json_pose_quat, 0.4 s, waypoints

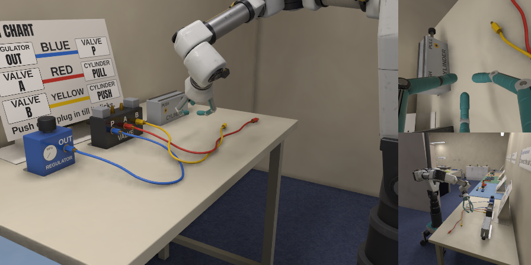R 645 -117 91, 61 -53 -59, -42 41 -81, 27, tips 0 -20 200, 17 10 200, -18 10 199. Base. Camera -114 733 392, 62 -72 -31, -75 -66 1
{"arm": {"position": [0.645, -0.117, 0.091], "rotation": [0.197, -0.355, 0.817, -0.410], "gripper": 0.027, "thumb": [0.000, -0.020, 0.200], "index": [0.017, 0.010, 0.200], "middle": [-0.018, 0.010, 0.199]}, "base": [0.000, 0.000, 0.000]}

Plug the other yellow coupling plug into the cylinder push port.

{"arm": {"position": [0.605, -0.202, 0.048], "rotation": [0.081, -0.168, 0.888, -0.422], "gripper": 0.028, "thumb": [0.000, -0.019, 0.200], "index": [0.018, 0.010, 0.200], "middle": [-0.018, 0.011, 0.200]}}
